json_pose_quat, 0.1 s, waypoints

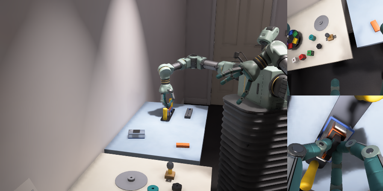R 456 -420 883, -7 5 -100, 87 -48 -9, 6, tips 0 -14 146, 7 7 144, -6 7 144. L 411 246 1177, 74 -23 -63, -31 -95 -2, 142, tips 0 82 147, 71 -41 147, -71 -41 147. Base. Camera 1034 1256 1483, -23 -93 -29, -97 24 -1
{"right": {"position": [0.456, -0.420, 0.883], "rotation": [0.041, -0.861, -0.507, 0.017], "gripper": 0.006, "thumb": [0.000, -0.014, 0.146], "index": [0.007, 0.007, 0.144], "middle": [-0.006, 0.007, 0.144]}, "left": {"position": [0.411, 0.246, 1.177], "rotation": [0.059, 0.892, -0.145, 0.425], "gripper": 0.142, "thumb": [0.000, 0.082, 0.147], "index": [0.071, -0.041, 0.147], "middle": [-0.071, -0.041, 0.147]}, "base": [0.000, 0.000, 0.000]}

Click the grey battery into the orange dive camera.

{"right": {"position": [0.455, -0.421, 0.872], "rotation": [0.038, -0.863, -0.504, 0.017], "gripper": 0.000, "thumb": [0.000, 0.002, 0.137], "index": [-0.005, -0.004, 0.135], "middle": [0.007, -0.004, 0.135]}, "left": {"position": [0.412, 0.245, 1.177], "rotation": [0.059, 0.891, -0.145, 0.425]}, "base": [0.000, 0.000, 0.001]}
